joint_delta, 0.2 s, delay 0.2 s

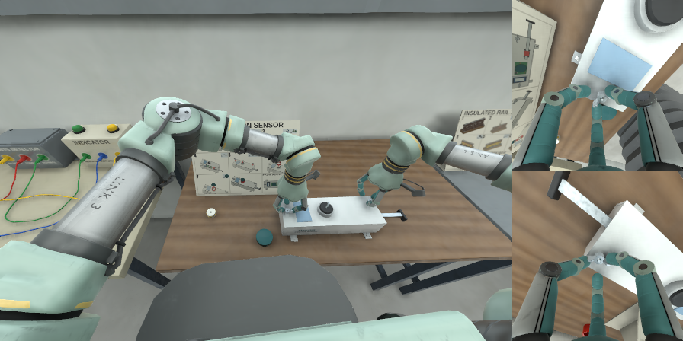R joints 91 74 -102 105 -122 95 91, 423 -449 88, 0 0 -100, -4 100 0, 28, tips 0 -21 147, 23 10 148, -18 10 147. L joints 98 -11 -110 85 -103 81 -57, 412 -150 89, 0 0 -100, -60 -80 0, 25, tips 0 21 147, 18 -10 147, -17 -11 147. Torso joints 410. Base. Head -6 46. Camera 107 -13 596, 69 -7 -72, -10 -100 0

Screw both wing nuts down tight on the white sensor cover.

R536509496525500537300541t500474499i505517495m481510500 L517520521528497524695515t500512499i509495500m505495494 B500500500
